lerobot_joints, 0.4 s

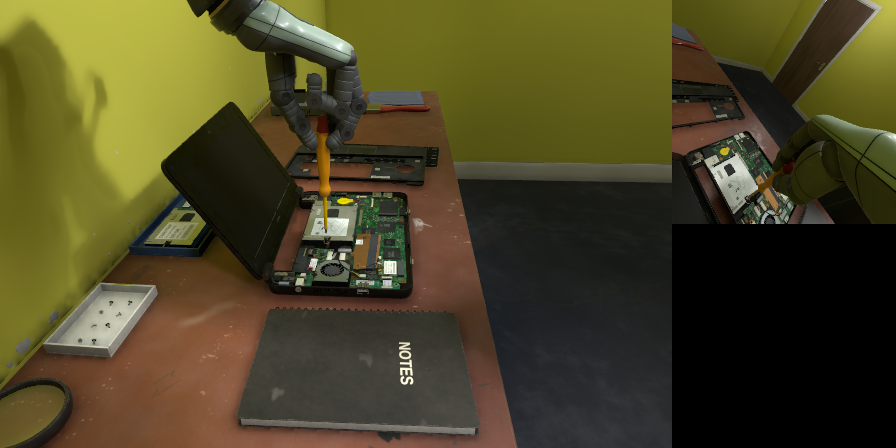R joints -79 38 41 -24 -113 142, 271 479 168, 2 -7 -100, 40 -91 7, 4, tips 20 45 148, 31 66 150, 8 69 150, -14 52 67. Torso joints 818. Camera -289 379 359, 86 13 -49, 13 -99 -4
{"j1.pos": -78.8, "j2.pos": 38.4, "j3.pos": 41.0, "j4.pos": -23.9, "j5.pos": -113.2, "j6.pos": 141.9, "grip.pos": 3, "thumb_x.pos": 19.9, "thumb_y.pos": 44.6, "thumb_z.pos": 148.0, "index_x.pos": 30.6, "index_y.pos": 65.9, "index_z.pos": 150.0, "middle_x.pos": 7.9, "middle_y.pos": 69.0, "middle_z.pos": 149.7, "ring_x.pos": -13.5, "ring_y.pos": 51.8, "ring_z.pos": 67.4, "t1.pos": 818.4}

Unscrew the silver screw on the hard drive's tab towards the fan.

{"j1.pos": -76.1, "j2.pos": 45.7, "j3.pos": 26.7, "j4.pos": -15.8, "j5.pos": -110.2, "j6.pos": 155.2, "grip.pos": 0, "thumb_x.pos": 20.6, "thumb_y.pos": 60.4, "thumb_z.pos": 142.1, "index_x.pos": 28.7, "index_y.pos": 58.6, "index_z.pos": 146.9, "middle_x.pos": 7.8, "middle_y.pos": 57.7, "middle_z.pos": 144.6, "ring_x.pos": -13.5, "ring_y.pos": 51.4, "ring_z.pos": 67.7, "t1.pos": 818.3}
